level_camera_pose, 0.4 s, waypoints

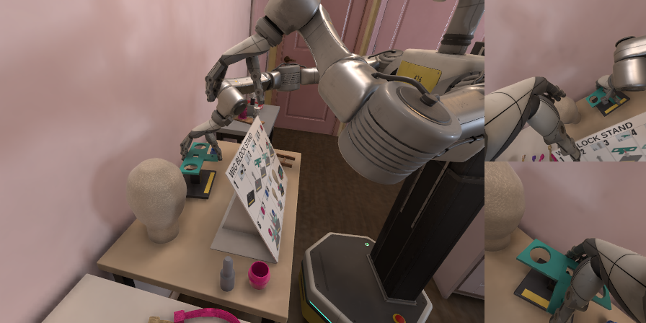R -129 429 754, -1 99 -10, -100 0 7, 104, tips 8 -17 129, 25 112 135, 7 112 135, -11 112 132. L -5 160 599, 0 100 0, 99 0 -11, 104, tips 9 10 133, 25 -112 135, 7 -113 135, -11 -113 131. Base. Camera 558, 3 50 86, 100 -5 0
R468607439499599490400500507104t500500500i500500500m500500500r500500500 L499540400500600500599500489104t500500500i500500500m500500500r500500500 B500500500

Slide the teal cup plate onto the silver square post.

R467610439499600491400500509098t497525504i499478504m500490501r500494501
